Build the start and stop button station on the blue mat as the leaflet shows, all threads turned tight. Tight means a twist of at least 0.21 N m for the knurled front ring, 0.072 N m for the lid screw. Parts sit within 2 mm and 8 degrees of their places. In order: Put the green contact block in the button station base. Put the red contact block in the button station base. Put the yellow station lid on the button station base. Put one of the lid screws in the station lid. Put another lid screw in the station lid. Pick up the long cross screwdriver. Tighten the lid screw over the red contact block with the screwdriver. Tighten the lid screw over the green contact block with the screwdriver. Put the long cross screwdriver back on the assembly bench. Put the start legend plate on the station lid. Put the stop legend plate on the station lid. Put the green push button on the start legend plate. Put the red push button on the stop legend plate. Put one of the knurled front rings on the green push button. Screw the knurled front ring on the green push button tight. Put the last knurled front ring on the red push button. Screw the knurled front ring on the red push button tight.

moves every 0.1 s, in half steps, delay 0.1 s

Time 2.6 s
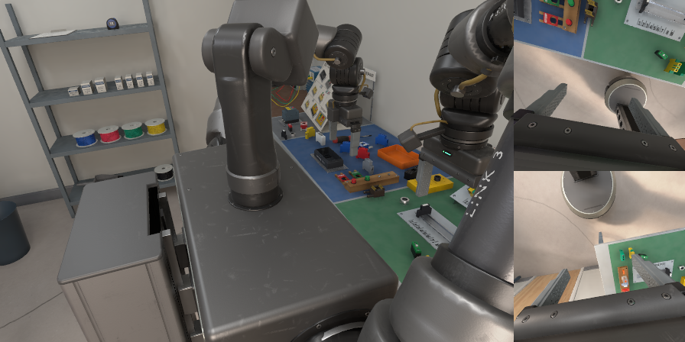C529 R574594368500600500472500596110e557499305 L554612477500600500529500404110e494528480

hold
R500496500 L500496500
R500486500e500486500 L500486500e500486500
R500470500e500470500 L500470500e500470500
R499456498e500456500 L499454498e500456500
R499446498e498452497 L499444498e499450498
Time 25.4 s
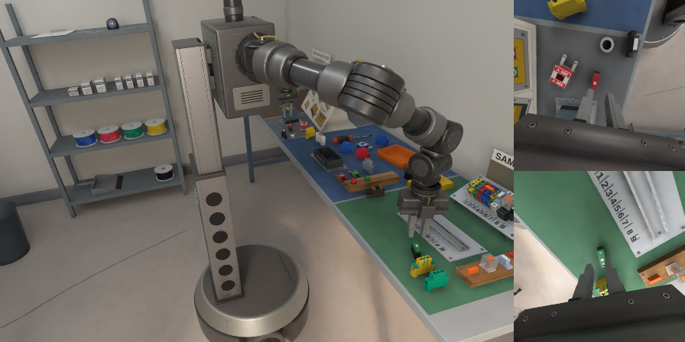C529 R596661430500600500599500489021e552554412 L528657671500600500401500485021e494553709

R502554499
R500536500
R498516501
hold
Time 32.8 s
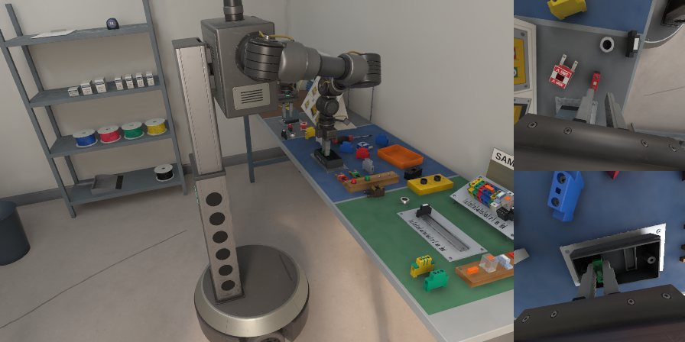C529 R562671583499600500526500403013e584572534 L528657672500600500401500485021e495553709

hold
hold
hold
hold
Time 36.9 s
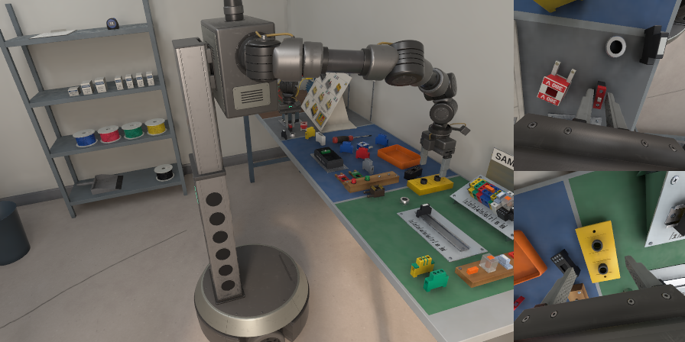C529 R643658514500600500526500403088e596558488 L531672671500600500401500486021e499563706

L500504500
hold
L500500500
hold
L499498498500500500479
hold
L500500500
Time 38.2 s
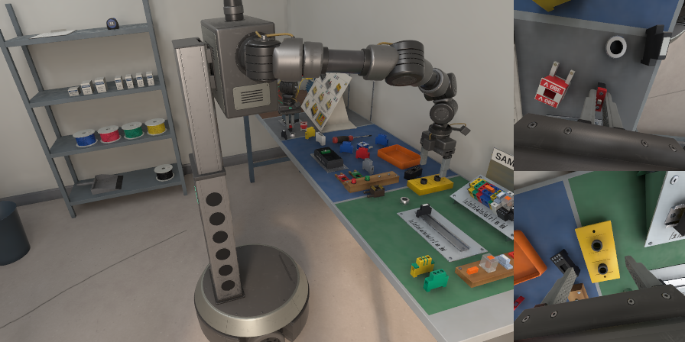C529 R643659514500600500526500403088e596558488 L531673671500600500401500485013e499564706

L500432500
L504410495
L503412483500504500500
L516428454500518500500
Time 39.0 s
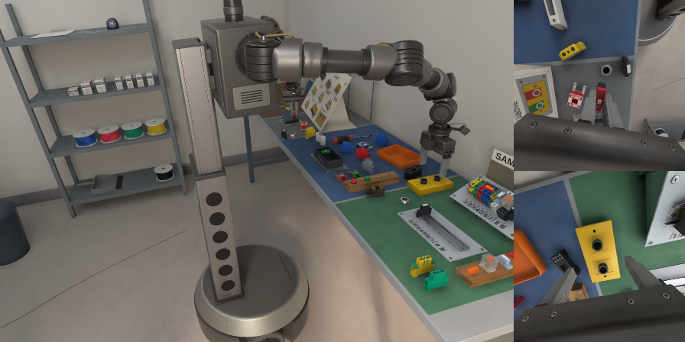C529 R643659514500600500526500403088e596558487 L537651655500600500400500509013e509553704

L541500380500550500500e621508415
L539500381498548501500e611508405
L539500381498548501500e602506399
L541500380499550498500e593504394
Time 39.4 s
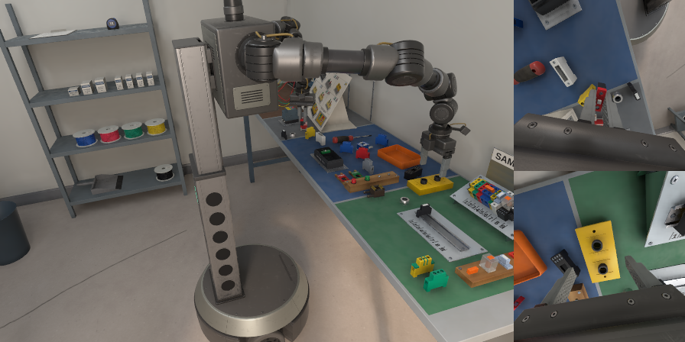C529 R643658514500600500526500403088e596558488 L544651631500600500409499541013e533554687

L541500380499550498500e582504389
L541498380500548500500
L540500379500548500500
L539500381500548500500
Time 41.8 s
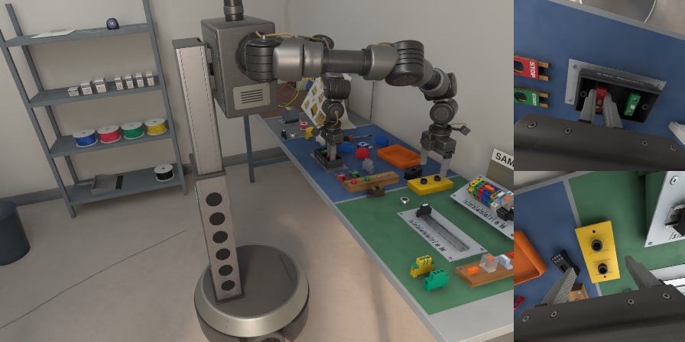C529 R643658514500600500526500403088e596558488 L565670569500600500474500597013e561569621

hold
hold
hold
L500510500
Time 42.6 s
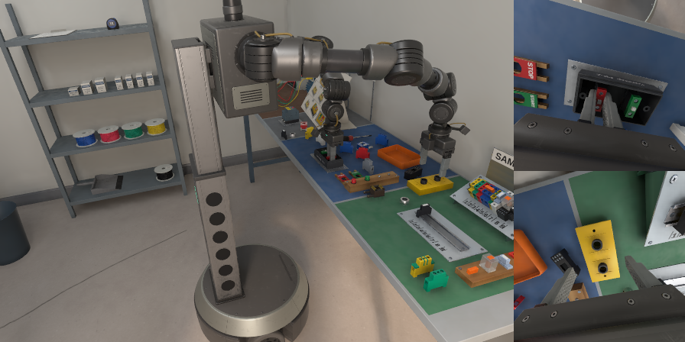C529 R643658514500600500526500403088e596558488 L565671569500600500474500597013e560570621

hold
L500518500
L500508500
L500502500
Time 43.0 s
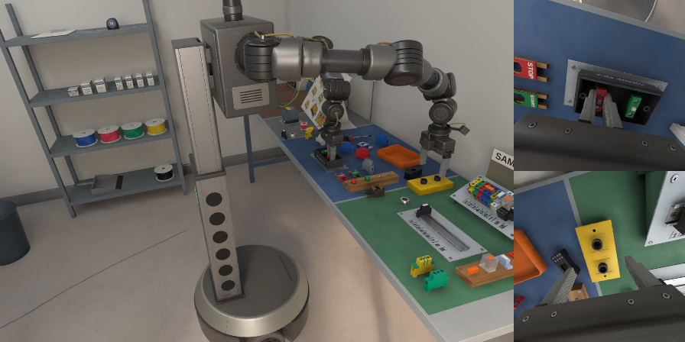C529 R643658514500600500526500403088e596558488 L565671569500600500474500597013e560570621

L500498500
hold
hold
hold
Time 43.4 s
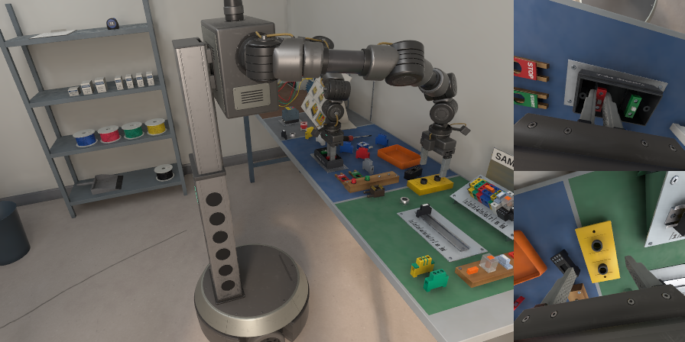C529 R643658514500600500526500403088e596558488 L565671569500600500474500597013e560570621

hold
L500498500500500500510
L500498500500500500507
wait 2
R500514500 L500480500
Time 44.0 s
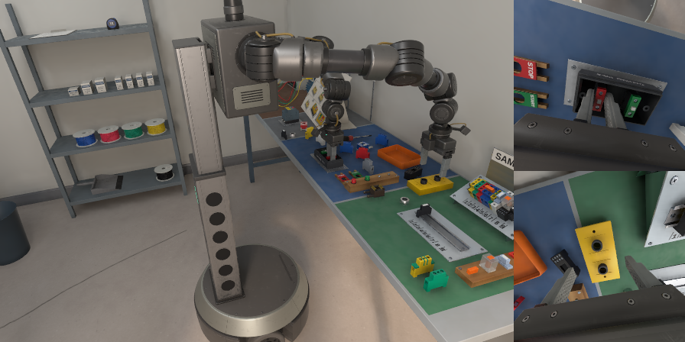C529 R643658514500600500526500403088e596558488 L565671570500600500474500597020e560570621

R500538497 L498448501
R500560497 L495424514500502500530
R499566498 L489418533
R500558500 L481432561500504500500e501442562
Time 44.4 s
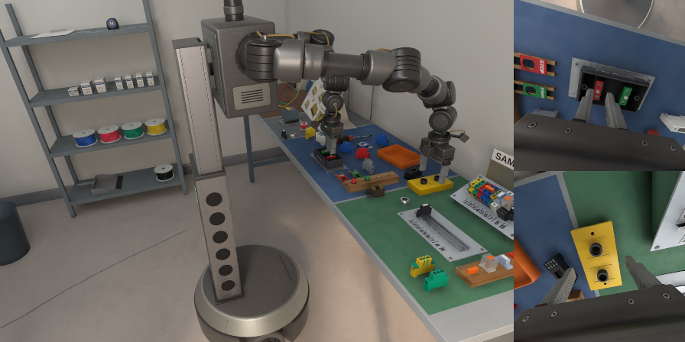C529 R643666513499600500526500403088e595563490 L565660571500600500475500597029e561564623

R498542501 L472452590500506500500e493450588
R500522500 L465470611501508502500
R500508500 L462478617501508502500
L462480617501508502500
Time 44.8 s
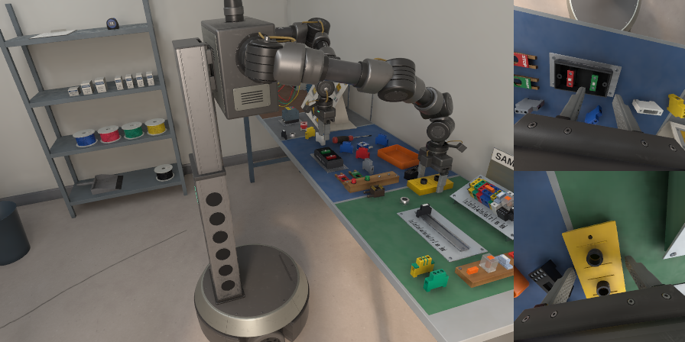C529 R643674513500600500526500403088e594571493 L559651589500600500479500598050e560554639

L461482619500508500500
R498500501 L461482619500508500500
L462482617500506500500e437476614
L462482617501506502500e428476611
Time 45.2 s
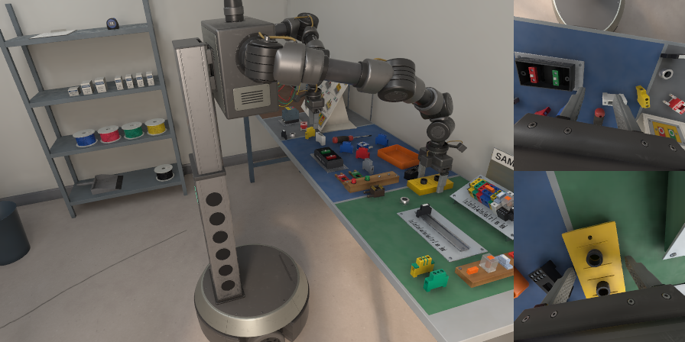C529 R643674513500600500526500403088e594571493 L552647612501600500484500599050e551550663

L462482617501508502500e418476608
L462482617500508500500e404480609
L462480617500508500500e395480600
L462482617500508500500e384480596
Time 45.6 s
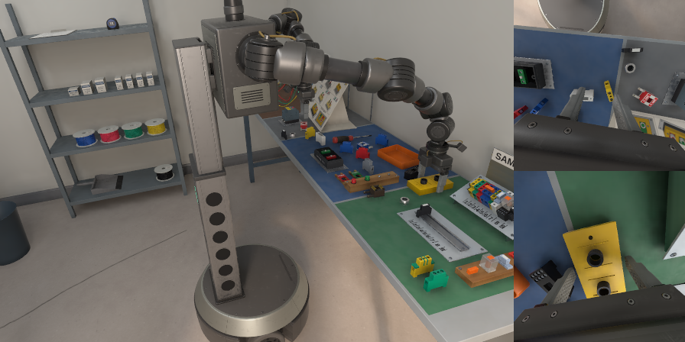C529 R643674513500600500526500403088e594570494 L545643635501600500489500599050e535545685

L462480617500508500500
L471484591500506500500
L483492547
L497498512
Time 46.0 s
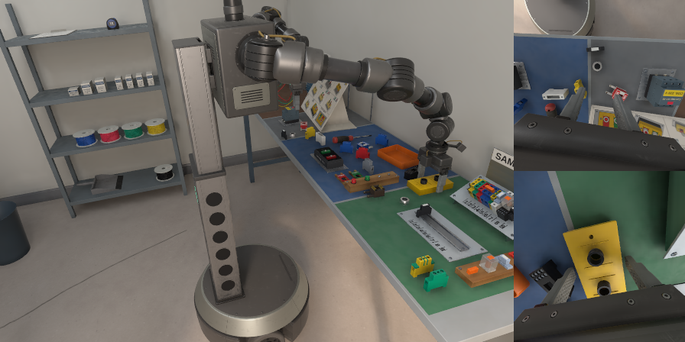C529 R643674514500600500526500403088e594571494 L538640656501600499494501600050e512542702

L503500498501500502500
hold
hold
hold
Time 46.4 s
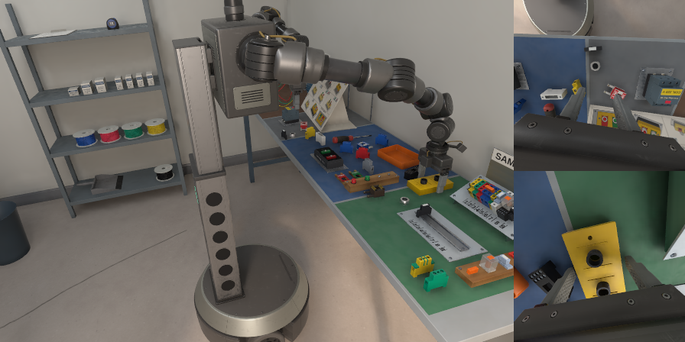C529 R643674513500600500526500403088e594570494 L538640656500600500494500600050e511542702

hold
hold
hold
hold
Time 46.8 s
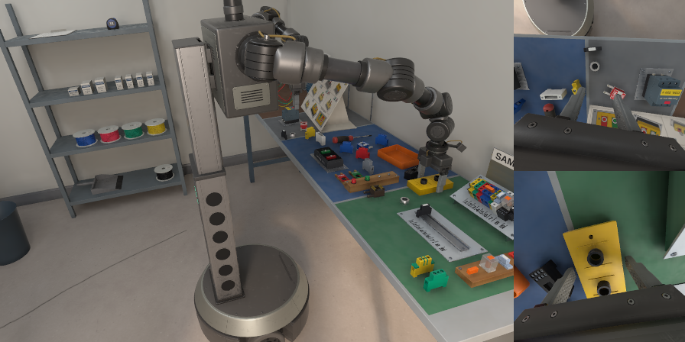C529 R643674513500600500526500403088e594570494 L538640656500600500494500600050e511542702

hold
hold
R500498500500500500460
R499498498500500500460
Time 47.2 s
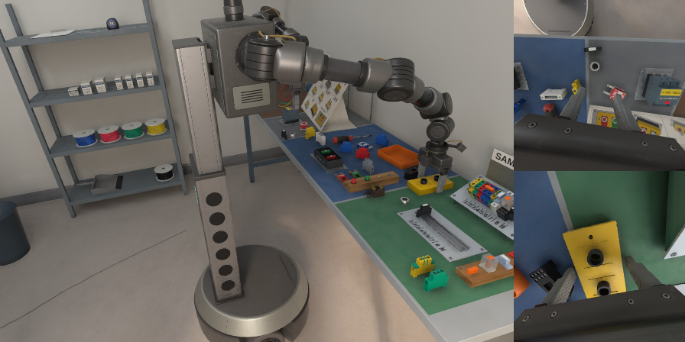C529 R643674513500600500526500403088e594570494 L538640656500600500494500600050e511542702

R499500498500500500460
R500500500500500500460
R500500500500500500460
R500500500500500500490
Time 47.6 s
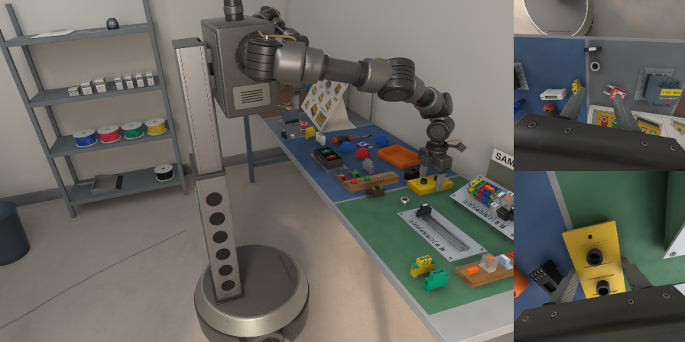C529 R643674513500600500526500403071e594570494 L538640656500600500494500600050e511542702

R500500500500500500490
R500500500500500500490
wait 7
R499502498
hold
hold
R500468500
R500434500
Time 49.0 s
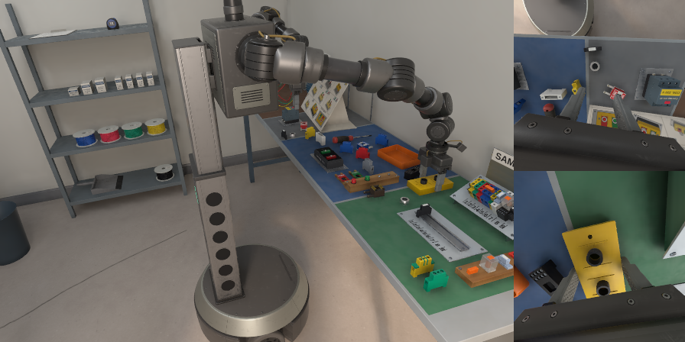C529 R643674513500600500526500403071e594570494 L538640656500600500494500600050e511542702

R500408503
R488412507500498500500
R466424528500482500500
R440444547500464500500
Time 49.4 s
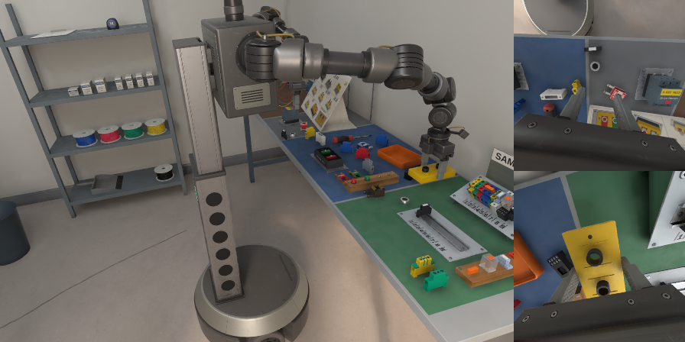C529 R642659514500600500526500403071e596558487 L538640656500600500494500600050e511542702

R419468565501452502500
R408486573501448502500
R403496577500446503500
R401498578500444500500
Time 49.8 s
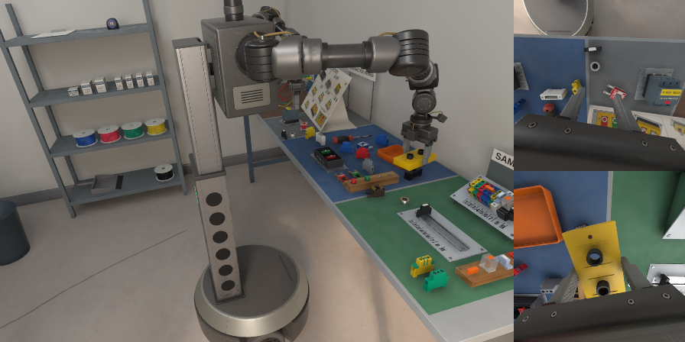C529 R628652525500600500552500415071e596550484 L538640656500600500494500600050e511542702

R403498577500444500500
R403498577501444502500e501486552
R403498577501444502500
R403498577500446500500
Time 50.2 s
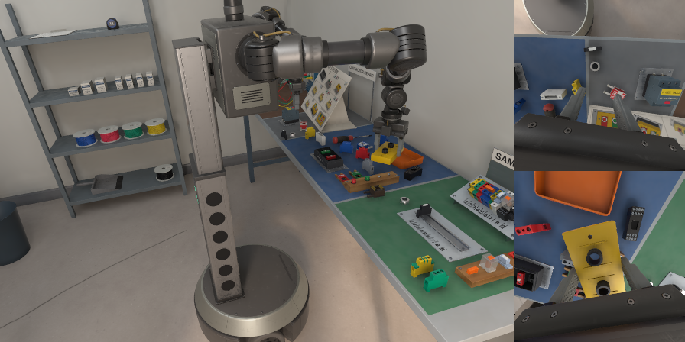C529 R609652540500600500580500441071e597548491 L538640656500600500494500600050e511542702

R403498574498446501500
R403498577498446501500
R403498577501446502500
R403498577501446502500
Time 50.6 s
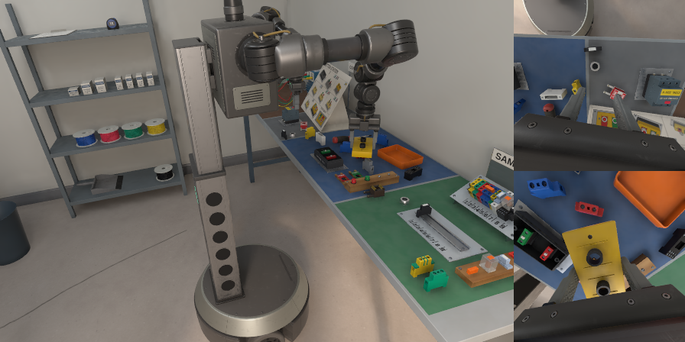C529 R590651555500600499597500475071e595547506 L538640656500600500494500600050e511542702

R403498574501446502500
R405502573500446500500
R422516560500456500500
R445530543500470500500
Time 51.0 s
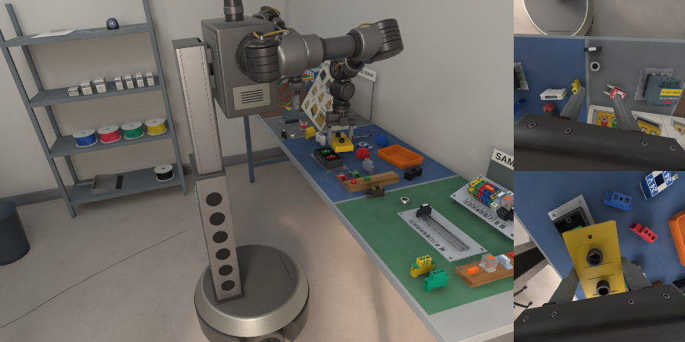C529 R571651570500600500599500511071e591547524 L538640656500600500494500600050e511542702

R474524522501484502500e486516535
R492512506
R502500499
hold
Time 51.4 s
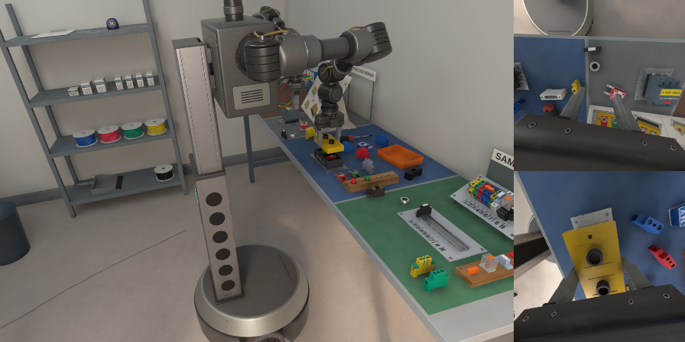C529 R564656576499600500597501526071e588550533 L538640656500600500494500600050e511542702

hold
L498500501
R500502500
R500518500499500498500
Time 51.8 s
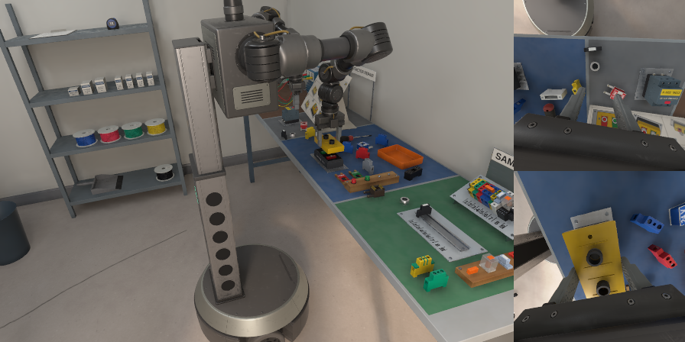C529 R564656576499600500597501526071e588550532 L538640656500600500494500600050e511542702

R499534498
R499544498
R500544500
R500534500
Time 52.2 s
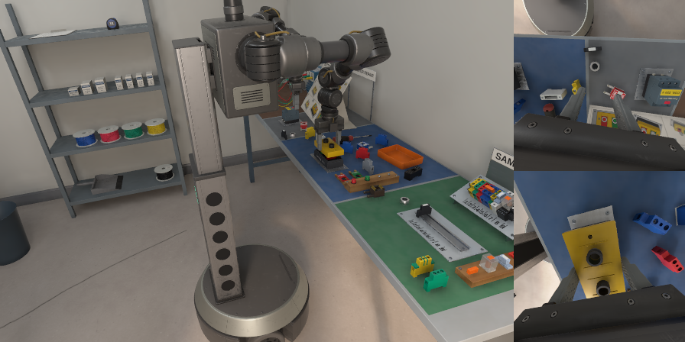C529 R564661576500600499597500526071e587555533 L538640656500600500494500600050e511542702

R500522500
R500510497
R499504498
hold
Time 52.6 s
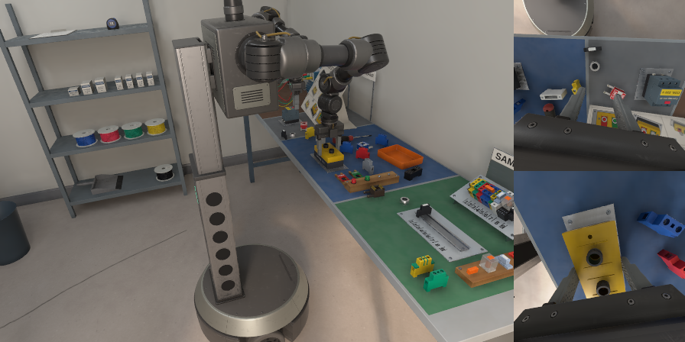C529 R564666576500600500597500526071e586559534 L538640656500600500494500600050e511542702

hold
R500502500500500500513
hold
hold
hold
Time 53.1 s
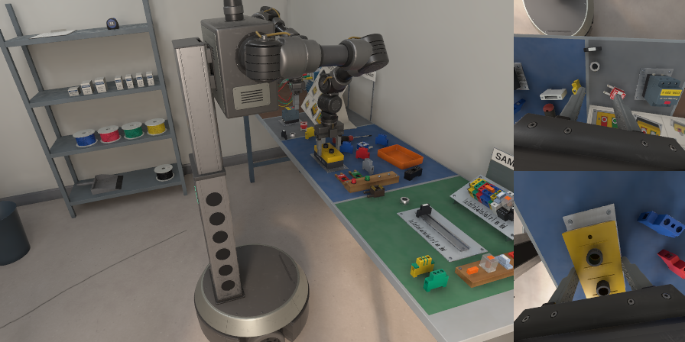C529 R564666576500600500597500526079e586559534 L538640656500600500494500600050e511542702

R500496500
R500466497
R506438491500500500460
R525434467500500500460
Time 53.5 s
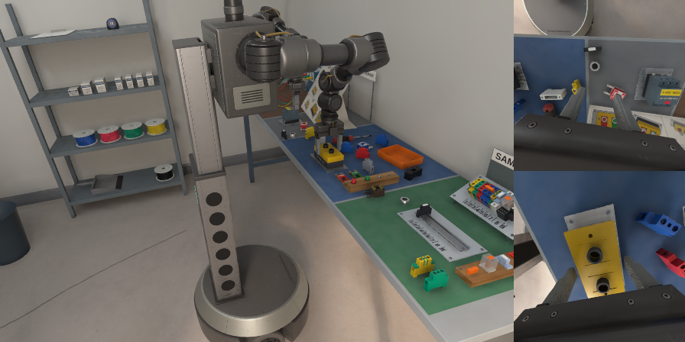C529 R564663576500600500597500526084e587558534 L538640656500600500494500600050e511542702

R545450439500500500460
R564474415
R571490405500500500460
R573500401500500500463e525482397
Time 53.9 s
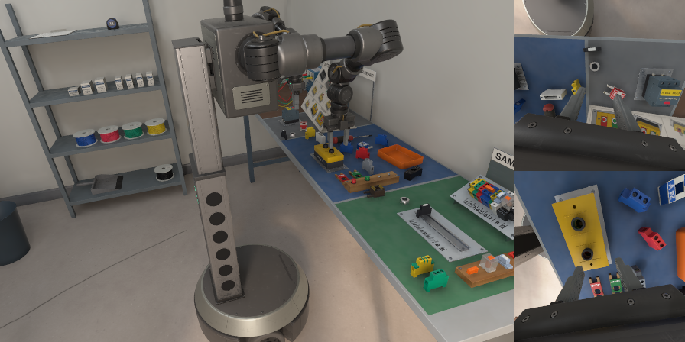C529 R573654564500600500597500526049e592548522 L538640656500600500494500600050e511542702

R573500401e521492387
R573500401e515504382
R572500402
R572502402e501508390
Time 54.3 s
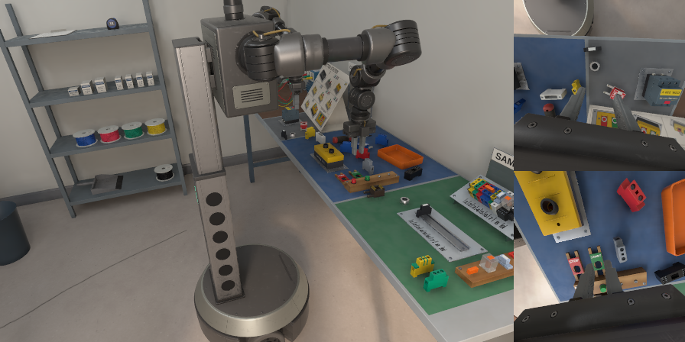C529 R588654544500600500597500526019e596547499 L538640656500600500494500600050e511542702

R573502406e495514396
R557518426
R538534450
R518530474
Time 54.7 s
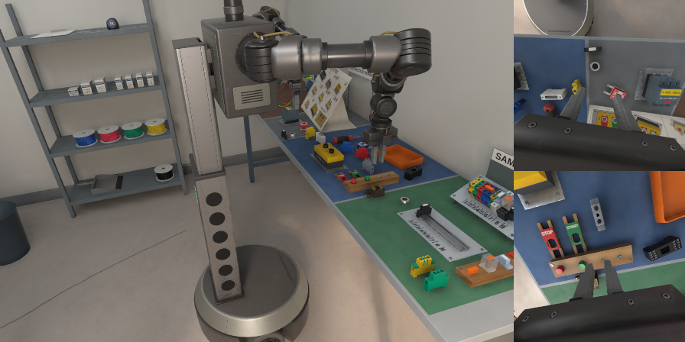C529 R600656527500600500597500526019e596549480 L538640656500600500494500600050e511542702

hold
R500500500500502500500
R498498501
hold
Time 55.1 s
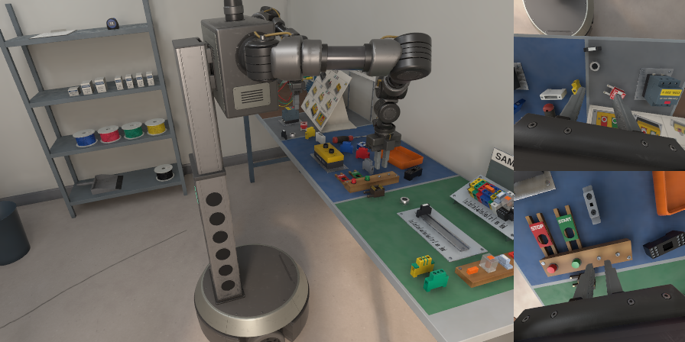C529 R602659526500600500597500526019e595552478 L538640656500600500494500600050e511542702

R500514500
R500542500
R498556501
R498550501e496550501
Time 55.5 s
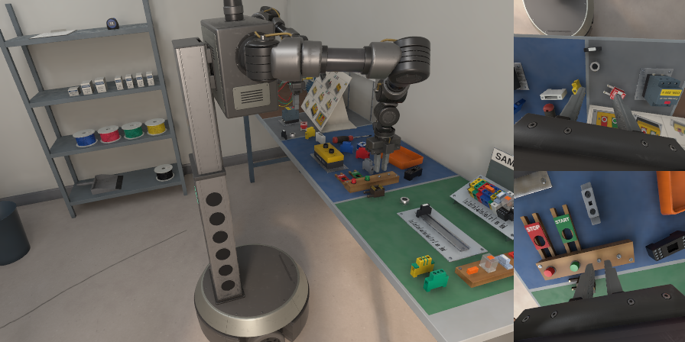C529 R602664525500600500597500525019e595554478 L538640656500600500494500600050e511542702

R500530500e496536498
R499514498e496522495
hold
hold
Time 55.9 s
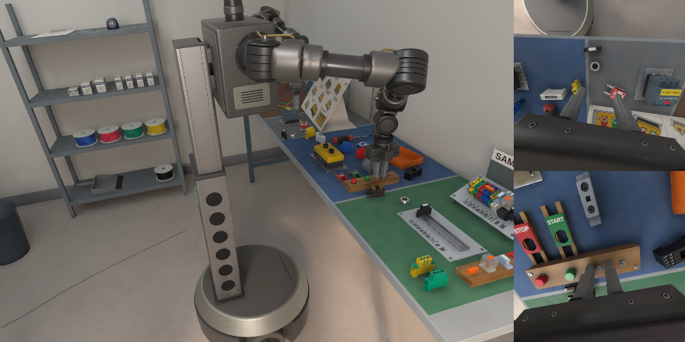C529 R602669526500600500597500525019e595561478 L538640656500600500494500600050e511542702

R500502500500500500481
hold
hold
hold
hold
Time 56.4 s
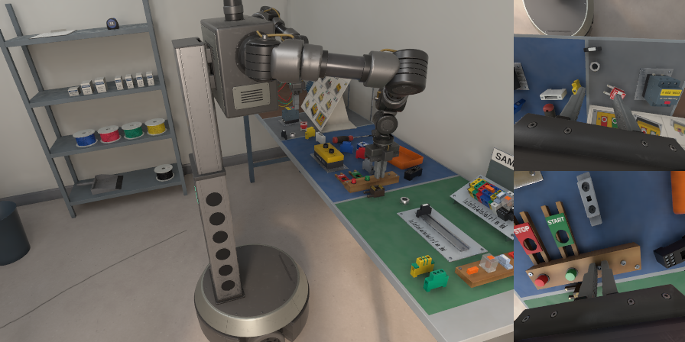C529 R601669526500600500597500525008e595562478 L538640656500600500494500600050e511542702

hold
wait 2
R500468500
R501434502
R499410506
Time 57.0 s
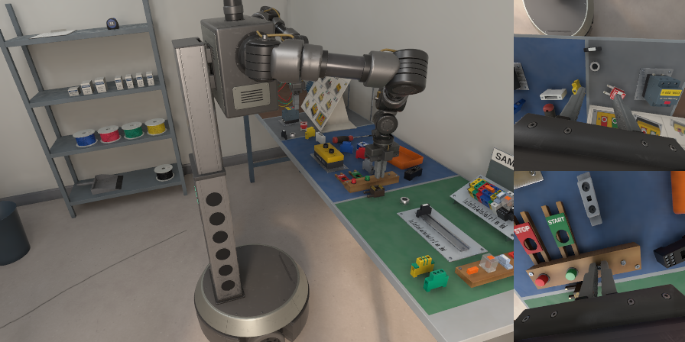C529 R601668525500600500597500525008e595561478 L538640656500600500494500600050e511542702

R493414510
R476426535
R461442561
R446468585
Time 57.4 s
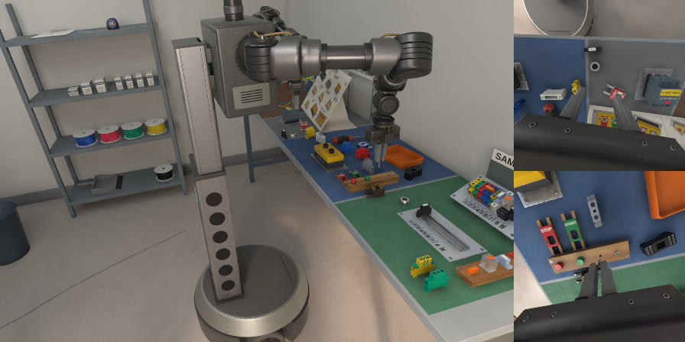C529 R600651528500600500597499525008e595550477 L538640656500600500494500600050e511542702

R438486598
R433498604e504506606
R432500603e498506611
R432500603e490508612
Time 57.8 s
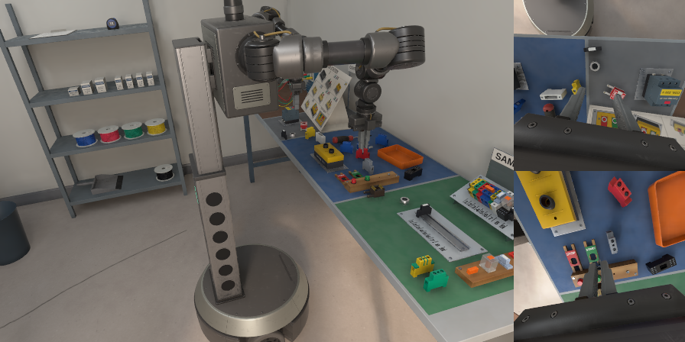C529 R588647547500600500597500525008e597548494 L538640656500600500494500600050e511542702

R432498603e483508612
R433498602
R433498602
R432498603
